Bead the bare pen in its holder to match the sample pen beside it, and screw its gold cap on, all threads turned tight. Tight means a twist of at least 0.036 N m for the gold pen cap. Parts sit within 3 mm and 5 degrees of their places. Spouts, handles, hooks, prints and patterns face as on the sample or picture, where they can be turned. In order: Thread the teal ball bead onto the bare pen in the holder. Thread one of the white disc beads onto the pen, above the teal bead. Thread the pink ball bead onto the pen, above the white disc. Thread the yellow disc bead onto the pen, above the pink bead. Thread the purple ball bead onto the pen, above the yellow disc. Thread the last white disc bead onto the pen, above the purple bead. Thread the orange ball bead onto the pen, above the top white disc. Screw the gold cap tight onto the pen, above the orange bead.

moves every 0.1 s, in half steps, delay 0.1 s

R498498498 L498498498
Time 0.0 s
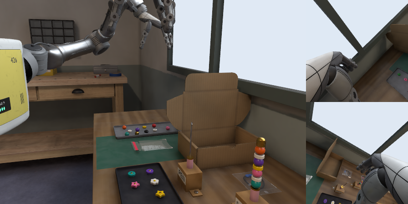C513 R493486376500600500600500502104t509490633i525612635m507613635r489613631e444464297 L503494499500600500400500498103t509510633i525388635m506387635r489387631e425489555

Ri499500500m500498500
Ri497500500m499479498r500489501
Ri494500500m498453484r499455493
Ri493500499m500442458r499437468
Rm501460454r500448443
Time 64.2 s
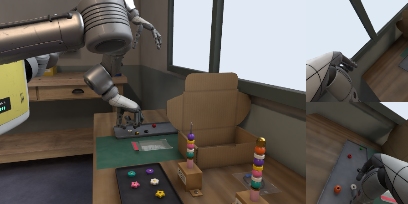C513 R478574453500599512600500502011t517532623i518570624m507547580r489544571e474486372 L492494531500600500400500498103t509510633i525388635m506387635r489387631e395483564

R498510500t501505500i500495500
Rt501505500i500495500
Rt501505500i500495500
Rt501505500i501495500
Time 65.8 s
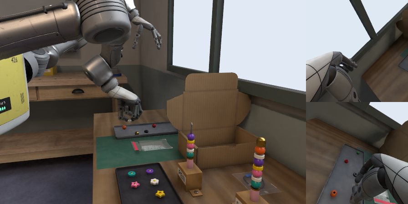C513 R479560451500599512600500502001t518538623i519563624m507547571r489545563e473476366 L492494531500600500400500498103t509510633i525388635m506387635r489387631e395483564

R510414424t501509496m500501497r500501498
R515430409
R518448397
R522460391
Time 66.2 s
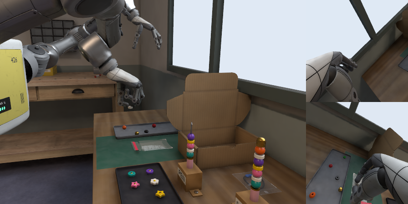C513 R482545434500599513600500502001t518538623i519563624m507548568r489546561e469467345 L492494531500600500400500498103t509510633i525388635m506387635r489387631e395483564

R528468390e467486381
R536470392
R542470395
R550470397
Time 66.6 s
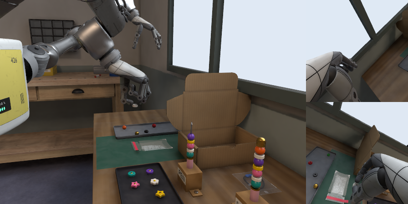C513 R489539412500599513600500502001t518538623i519563624m507548568r489546561e461465320 L492494531500600500400500498103t509510633i525388635m506387635r489387631e395483564

R557472402
R563474404
R567474409
R571474411e462512443
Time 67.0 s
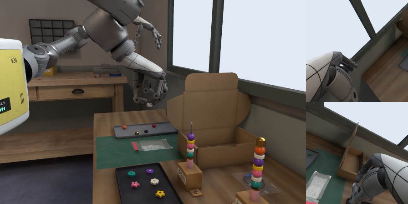C513 R502533392500599512600500502001t518538623i519563624m507548568r489546561e452468302 L492494531500600500400500498103t509510633i525388635m506387635r489387631e395483564

R573474413e467512453
R572476415e473514460
R566482421
R557490430
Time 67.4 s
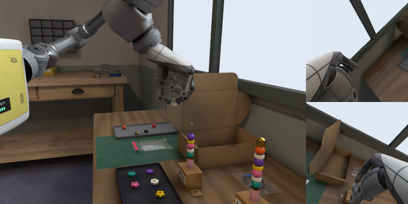C513 R517529375499599512600500502001t518538623i519563624m507548568r489546561e446471294 L492494531500600500400500498103t509510633i525388635m506387635r489387631e394483564

R540500449
R522508470
R509506487
hold
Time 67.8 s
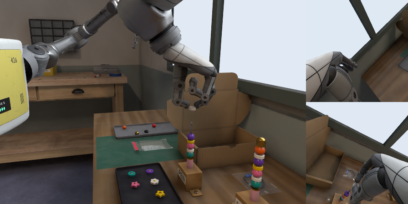C513 R523530368499599512600500502001t518538623i519563624m507548568r489546561e444473291 L492494531500600500400500498103t509510633i525388635m506387635r489387631e394483564

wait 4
R498498500
hold
hold
R496498500
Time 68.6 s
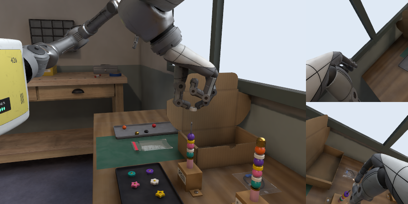C513 R523530368500599512600500502001t518538623i519563624m507548568r489546561e445473291 L492494531500600500400500498103t509510633i525388635m506387635r489387631e395483564

hold
R498500500
R498512500
R498524500
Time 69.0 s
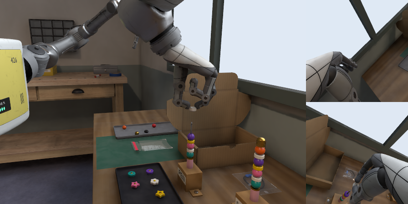C513 R523531368500599512600500502001t518538623i519563624m507548568r489546561e445473291 L492494531500600500400500498103t509510633i525388635m506387635r489387631e395483564

R496528500
R498528500
R498524500
R498518500
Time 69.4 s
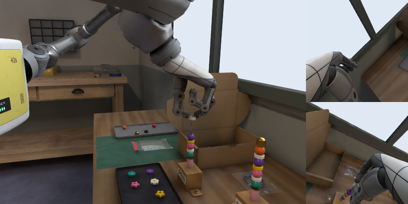C513 R523536368500599512600500502001t518538623i519563624m507548568r489546561e446476291 L492494531500600500400500498103t509510633i525388635m506387635r489387631e395483564

R496514500
R496516500
R498522500
R498524498
